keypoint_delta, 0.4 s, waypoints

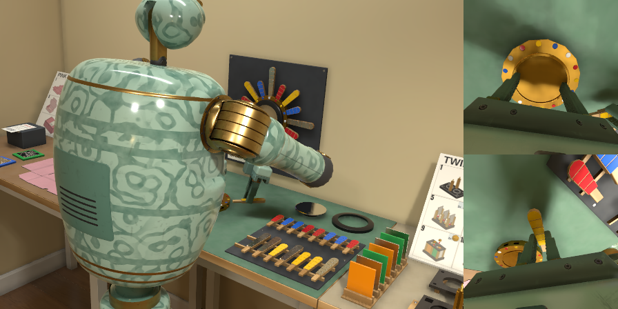R 81 615 1442, -26 96 -6, 21 -1 -98, 17. L -50 639 1509, 0 100 1, 94 0 -33, 81. Base. Camera 667, 1 31 95, 100 -5 0

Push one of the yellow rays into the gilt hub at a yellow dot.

R506518546509500503491500537 L500502500505500498493500503 B500500500
